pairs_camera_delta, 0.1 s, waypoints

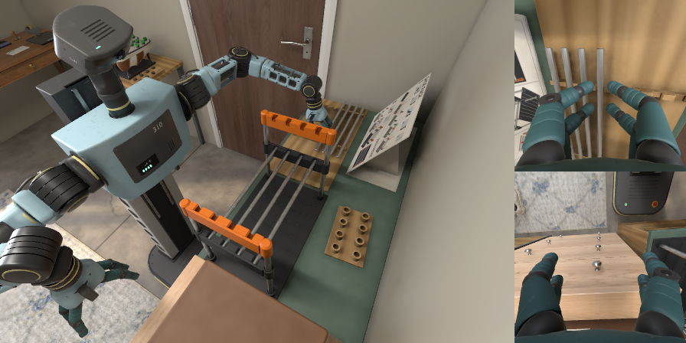R -331 272 567, 7 66 75, 55 -65 52, 112, tips 19 -66 131, 19 66 131, -19 66 131, -19 -66 131. L 274 -166 1142, 29 72 63, -81 -16 56, 17, tips 19 17 130, 19 -16 130, -19 -17 130, -19 17 130. Base. Camera 835, -7 -66 -75

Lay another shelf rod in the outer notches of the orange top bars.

R: position x=+0 y=+1 z=+0 thumb thumb_x=+0 thumb_y=+0 thumb_z=+0 index index_x=+0 index_y=+0 index_z=+0 middle middle_x=+0 middle_y=+0 middle_z=+0 ring ring_x=+0 ring_y=+0 ring_z=+0 | L: position x=+7 y=+12 z=+13 rotation rx=+0.1 ry=+0.1 rz=-0.1 grip=+2 thumb thumb_x=+0 thumb_y=+1 thumb_z=+1 index index_x=+0 index_y=-1 index_z=+1 middle middle_x=+0 middle_y=-1 middle_z=+1 ring ring_x=+0 ring_y=+1 ring_z=+1 | base forward=+1 left=-1 turn_left=+0.0
